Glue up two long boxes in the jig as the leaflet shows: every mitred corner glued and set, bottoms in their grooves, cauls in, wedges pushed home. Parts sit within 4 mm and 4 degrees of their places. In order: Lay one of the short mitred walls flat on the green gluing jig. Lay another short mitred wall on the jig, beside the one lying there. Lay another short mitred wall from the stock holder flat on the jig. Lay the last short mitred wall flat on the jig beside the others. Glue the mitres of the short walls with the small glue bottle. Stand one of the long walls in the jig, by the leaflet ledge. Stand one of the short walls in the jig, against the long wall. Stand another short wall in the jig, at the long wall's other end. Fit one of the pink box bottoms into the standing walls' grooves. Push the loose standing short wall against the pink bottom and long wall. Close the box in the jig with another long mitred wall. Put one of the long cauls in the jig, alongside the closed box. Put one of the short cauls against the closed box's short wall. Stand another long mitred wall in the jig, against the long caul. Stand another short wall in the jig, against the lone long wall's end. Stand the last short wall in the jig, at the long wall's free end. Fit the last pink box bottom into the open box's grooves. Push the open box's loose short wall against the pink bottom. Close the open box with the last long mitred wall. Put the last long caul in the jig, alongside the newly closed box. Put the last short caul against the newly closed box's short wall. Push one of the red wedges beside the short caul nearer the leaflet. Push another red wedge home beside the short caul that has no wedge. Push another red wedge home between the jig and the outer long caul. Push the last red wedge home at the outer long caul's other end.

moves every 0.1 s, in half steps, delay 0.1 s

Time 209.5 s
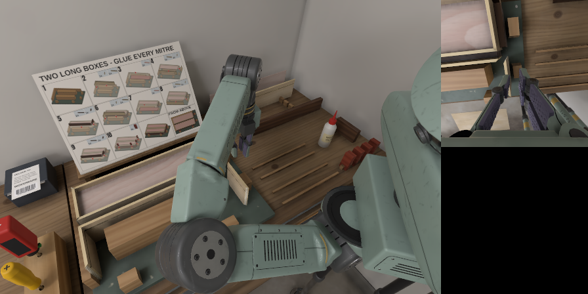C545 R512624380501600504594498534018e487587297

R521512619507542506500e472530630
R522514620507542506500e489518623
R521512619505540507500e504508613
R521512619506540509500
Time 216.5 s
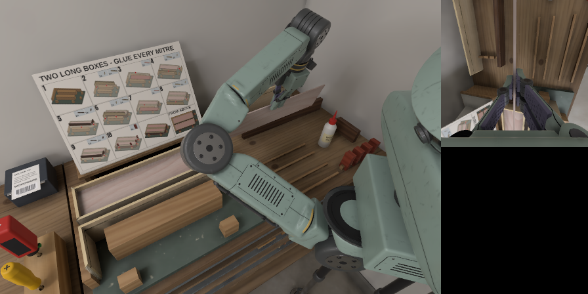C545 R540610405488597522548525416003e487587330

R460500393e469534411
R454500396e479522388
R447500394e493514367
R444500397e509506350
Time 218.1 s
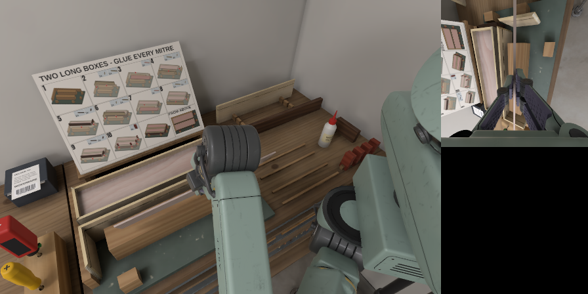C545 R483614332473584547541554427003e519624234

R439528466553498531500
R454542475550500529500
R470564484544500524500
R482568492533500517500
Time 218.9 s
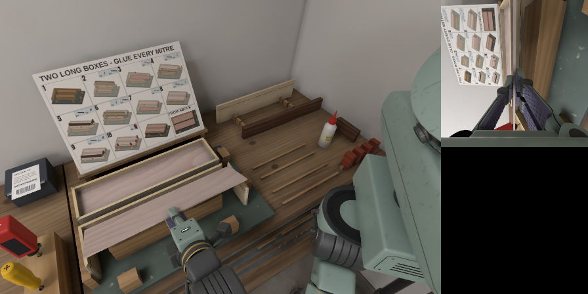C545 R470630325455543579521590463003e534678240

hold
hold
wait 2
R497500499503500501500
R495504498
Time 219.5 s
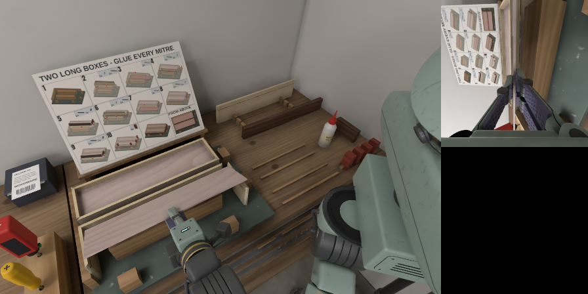C545 R470630325455543579521590463003e534678240

R496522500
R496538501
R496534501
R498518501
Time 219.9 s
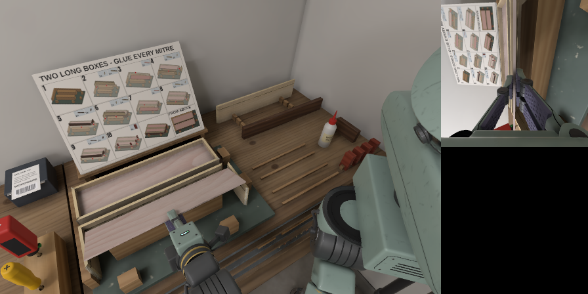C545 R469635325455542579521591464003e537684244

hold
hold
hold
R503506497494500496511
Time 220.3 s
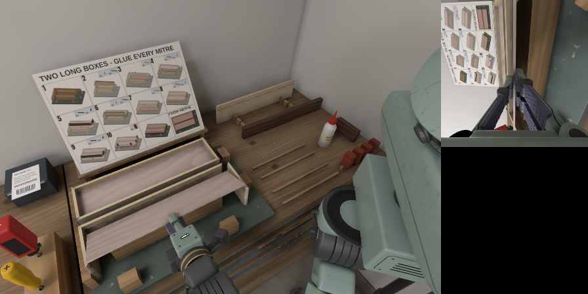C545 R469636325455542579521591463003e537684244

R504514494488500492524
R503518497475500486500
R500520500464500480500
R499522503456500476500
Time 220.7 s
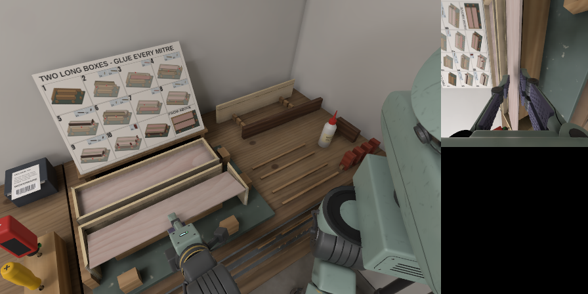C545 R469640325460558571529581449027e533673238

R498526501458500476500
R499522503458500476500
R499516503459498478504
R498506507459500478500
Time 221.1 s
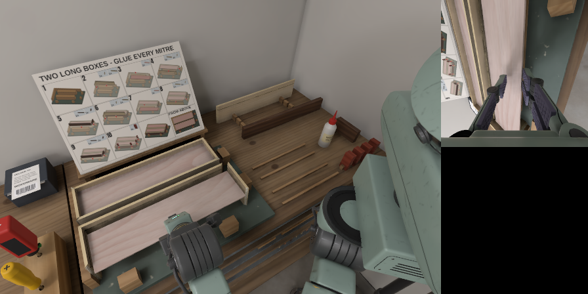C545 R469644325472583549541556428030e521652235

R497498510464500480500e449386512
R494496511478500487500e473408507
R490498508e496448500
R488500507
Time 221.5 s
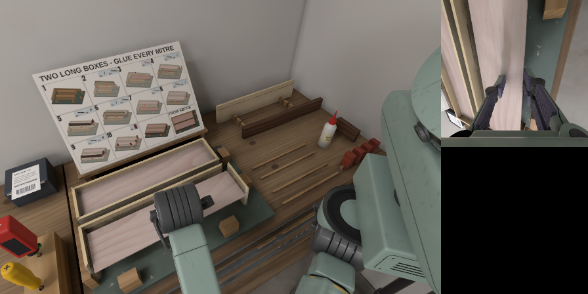C545 R468644327480592534546539420034e514634237

R486500508500500500500
R486500508
R486500508
R488500507
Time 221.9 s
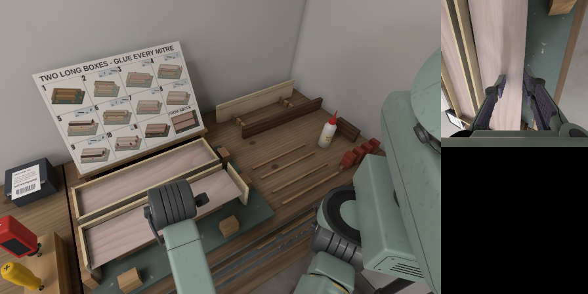C545 R465644328481592534546539420034e512633238

R492500507
R496500506
hold
hold
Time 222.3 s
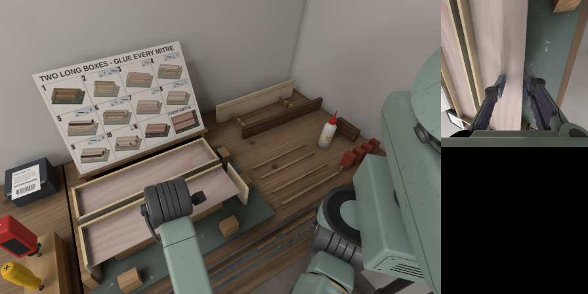C545 R464644329481592534546539420034e511632239

R503486492
R513472489499496498483
R534466510499474487500
R556472542497450477500
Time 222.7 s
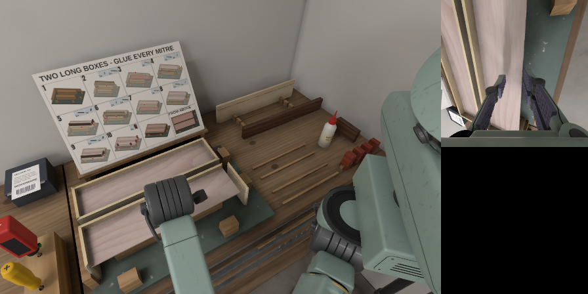C545 R467639329482593532553537424031e512628238

R567480560495436472500
R570488563495430472500
R572492562495430472500
R573494564494428474500
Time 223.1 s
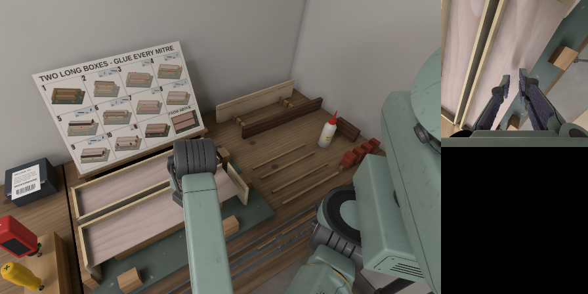C545 R483636343488597520591519463017e507608246

R573494564493426477500
R571494564491426478500e470424572
R571492564490426480500e448458585
R571492564489426483500e436480594
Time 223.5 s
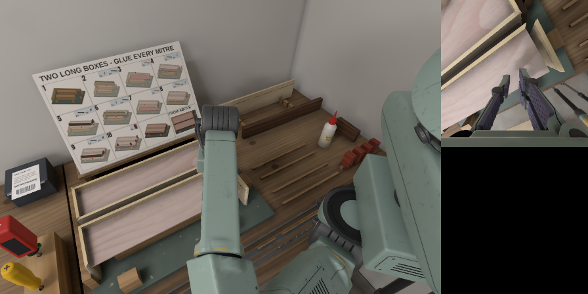C545 R496635355494599509600506507017e501592261

R567492560490430485500e443488596
R563492555489436489500e451492593
R543496537493456492500e468496566
R520500518496478495500
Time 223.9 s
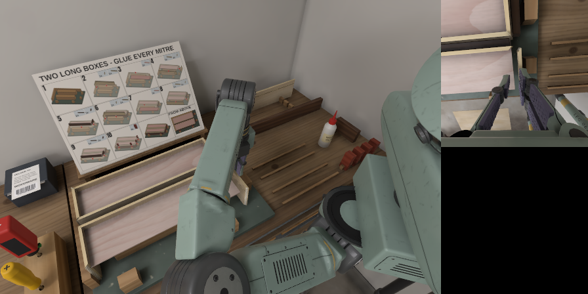C545 R508633366499600500588501547018e491590279

R506500504
hold
hold
hold
hold
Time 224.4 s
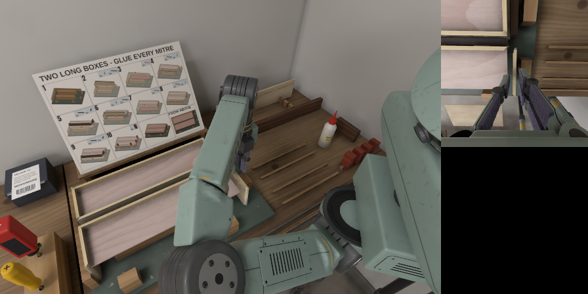C545 R509633366500600500586500550018e491589279

hold
hold
R499518498
R501536497
R501544497
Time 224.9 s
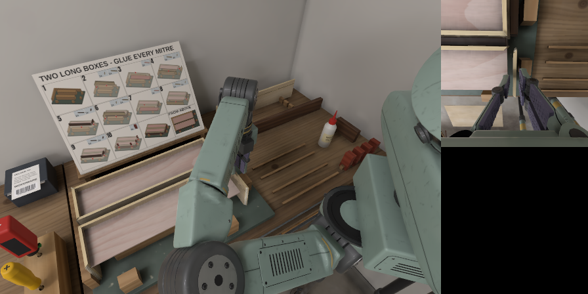C545 R509637366500600500587500550018e491591279

R500534500
R500522500
R500510500
hold
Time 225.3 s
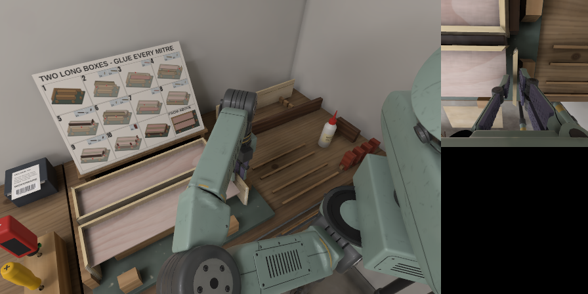C545 R509642366500600500586500550017e490592278

hold
R500500500500502500482
hold
hold
hold
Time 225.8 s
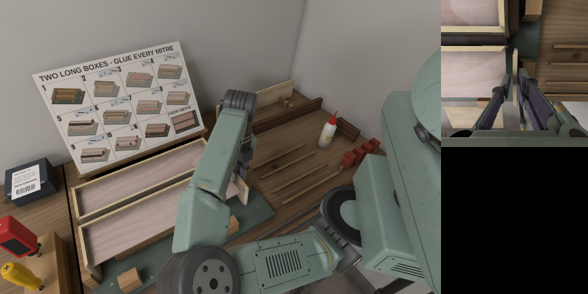C545 R509642366500600500587500549010e490592278

hold
hold
hold
hold
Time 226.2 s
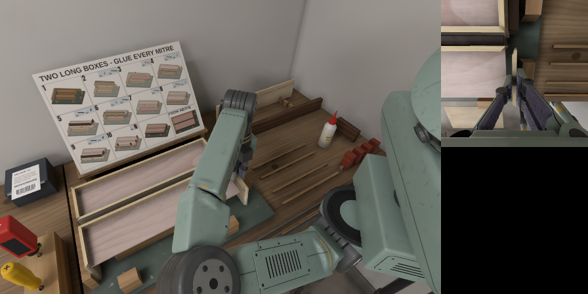C545 R509642366500600500587500549007e490592278

hold
hold
R490500496
R479500491499500503500
R479502491
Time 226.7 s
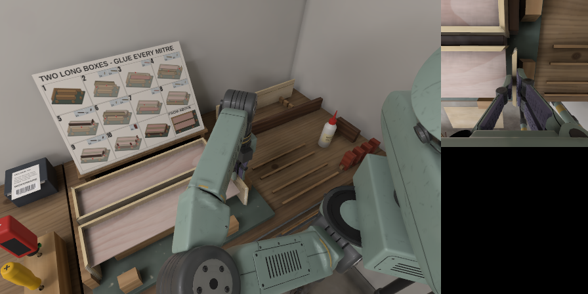C545 R507642365500600500587500550006e490593277

R484500493
R490500496
R494500500
R497500503
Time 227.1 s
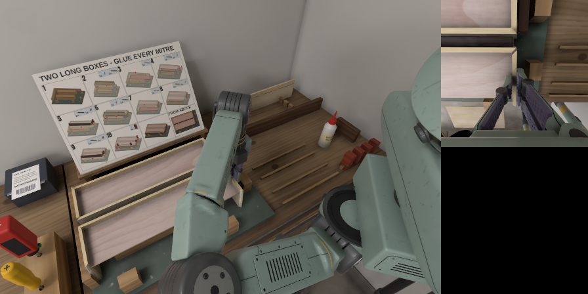C545 R505642364499600499587501549006e490594276

R498500505
R497500503
R497502503
R495502504
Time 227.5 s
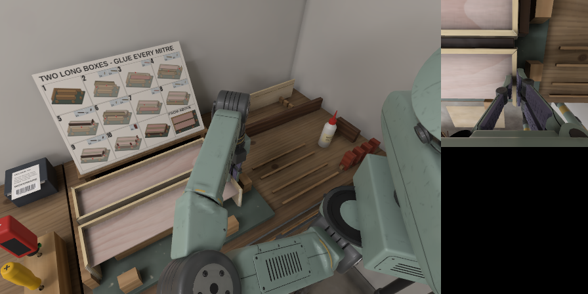C545 R505642365499600499587501550006e490593277

R494502502501500502500
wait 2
R496500501
R500500500502498499500
hold
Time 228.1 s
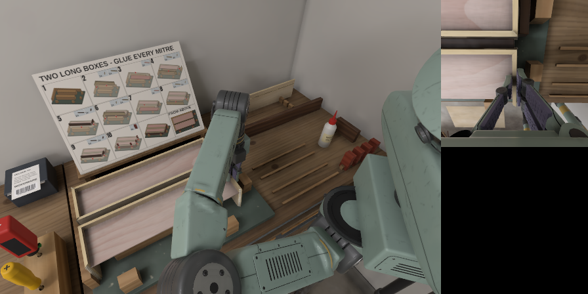C545 R505642365500600499587501550006e490593277

hold
R498500501500500500510
R498500501500500500508
hold
